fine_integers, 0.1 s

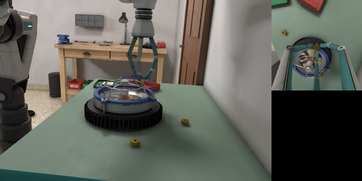R 586 -112 115, 0 0 -100, 80 -60 0, 28, tips 0 -20 199, 18 10 199, -18 10 199. Base. Camera 612 -910 294, -5 96 -28, 100 7 4
58575,-11165,11456,-28025,-14095,-26,2846,0,-2043,19925,1799,1006,19942,-1807,1037,19947,0,0,0

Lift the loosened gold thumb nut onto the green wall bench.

58551,-11146,10860,-31063,-4333,-36,2827,0,-2064,19930,1803,967,19936,-1740,984,19938,9,0,0
